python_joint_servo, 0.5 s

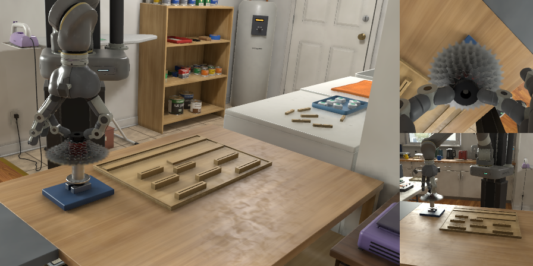R joints -28 39 -37 99 13 61 71, 622 1 157, 0 0 -100, -33 -94 0, 32, tips 0 -29 158, 30 94 177, 0 26 160, -30 95 176. Torso joints 786. Base. Camera 1655 -3 529, -91 27 -32, 26 96 7
arm.servo_j([-0.483, 0.687, -0.648, 1.729, 0.228, 1.059, 1.245])
arm.gripper.move(0.032)
arm.move_thumb(0.000, -0.029, 0.158)
arm.move_index(0.030, 0.094, 0.177)
arm.move_middle(0.000, 0.026, 0.160)
arm.move_ring(-0.030, 0.095, 0.176)
torso.move(0.786)
base.move(0.000, 0.000, 0.000)

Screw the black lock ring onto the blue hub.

arm.servo_j([-0.677, 0.814, -0.938, 1.737, 0.441, 1.178, 2.074])
arm.gripper.move(0.017)
arm.move_thumb(0.000, -0.024, 0.156)
arm.move_middle(0.000, 0.017, 0.156)
